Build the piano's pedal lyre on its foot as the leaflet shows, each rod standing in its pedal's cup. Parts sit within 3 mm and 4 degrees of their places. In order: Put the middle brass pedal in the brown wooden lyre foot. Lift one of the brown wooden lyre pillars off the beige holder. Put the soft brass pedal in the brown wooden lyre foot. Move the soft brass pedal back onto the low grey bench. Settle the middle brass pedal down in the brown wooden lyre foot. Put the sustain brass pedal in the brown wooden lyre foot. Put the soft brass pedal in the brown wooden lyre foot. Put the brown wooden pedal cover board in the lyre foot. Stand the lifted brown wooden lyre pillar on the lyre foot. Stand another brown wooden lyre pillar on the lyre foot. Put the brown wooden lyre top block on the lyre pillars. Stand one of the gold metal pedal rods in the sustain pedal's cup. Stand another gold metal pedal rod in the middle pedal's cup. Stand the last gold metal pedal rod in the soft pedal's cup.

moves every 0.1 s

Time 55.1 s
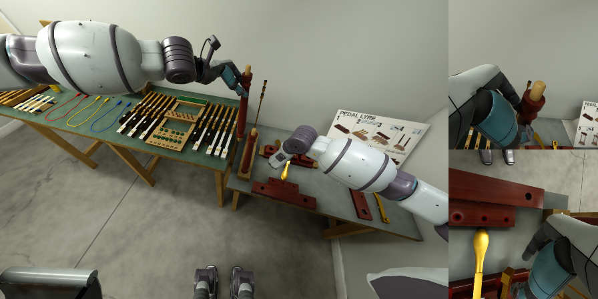C553 R570665364533573560430562464028t521525653i522591654m509554593e645596266 L515577381573568492489500401009t522462653i523420654m509444579e364531319

R497501498507517505500
R497501498507517505500
R497502498506517506500e500507490
R498502499506516506500
R499503500506515505500
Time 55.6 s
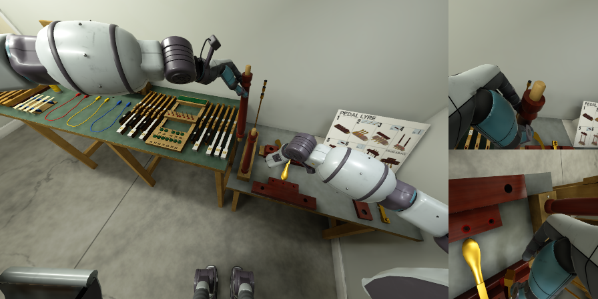C553 R569666363545570555417555498028t521525653i522591654m509554593e645600260 L515577380573568492489500401009t522462653i523420654m509444579e364531319

R500503501505514504500
R501504502504511503500
R502503502503507502500
R501502501
hold
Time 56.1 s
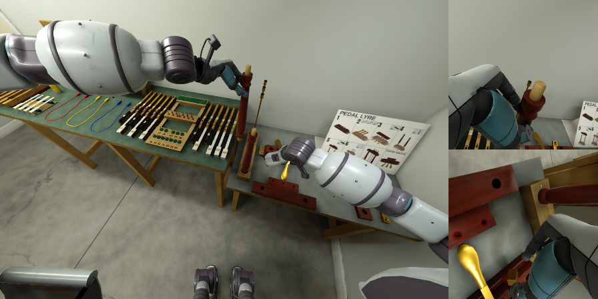C553 R570668364550569552415552513028t521525653i522591654m509554593e644604257 L515577380573568492489500401009t522462653i523420654m509444579e364531319

R500500500500500500500
hold
R501501500
R502505503500500499500
R504509507500499498500
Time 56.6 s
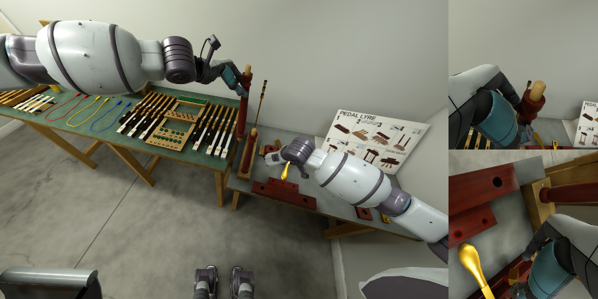C553 R571669365551569552416552513028t521525653i522591654m509554593e643604258 L515577380573568492489500401009t522462653i523420654m509444579e364531319

R506512510499499498500
R507512510499499498500
R507511509e498500504
R507510507e500499503
R506507506
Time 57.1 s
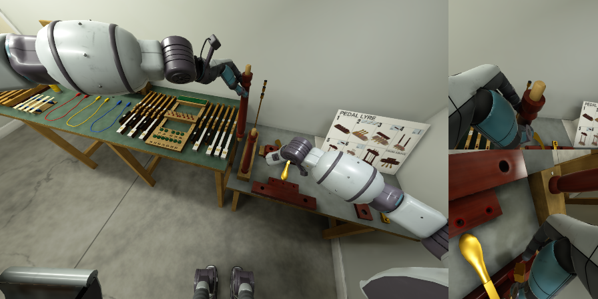C553 R574675369551568552417554511028t521525653i522591654m509554593e642605260 L515576380573568492489500401009t522462653i523420654m509444579e364531319

R505507504
hold
R501501501
hold
hold
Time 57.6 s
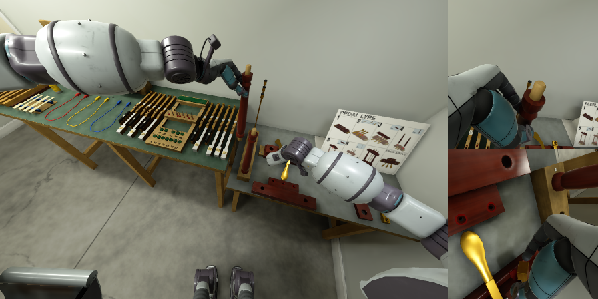C553 R575676370551568552417554511028t521525653i522591654m509554593e642605260 L515576380573568492489500401009t522462653i523420654m509444579e364531319

Rt500502500i500499500
Rt500505500i500496500
hold
Rt500504500i501496500
Rt500504500i501496500 Lt502476492
Rt500504500i501496500
